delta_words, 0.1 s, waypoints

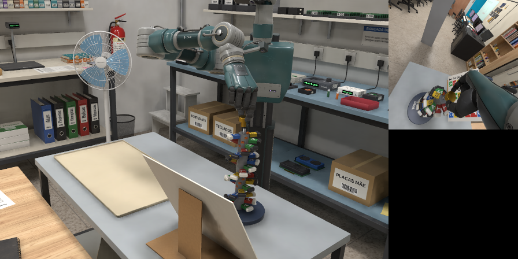R 141 309 1004, 0 100 0, 30 0 -95, 12, tips 16 28 124, 15 67 125, 7 45 62, -10 43 56, -22 42 51. Base. Camera 1457, 1 33 94, 100 -2 0

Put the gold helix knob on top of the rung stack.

R right 3 down 3 near 1 tipaway 0 close 12t501513497i502487496m500500500r500499500l500500500 B500500500
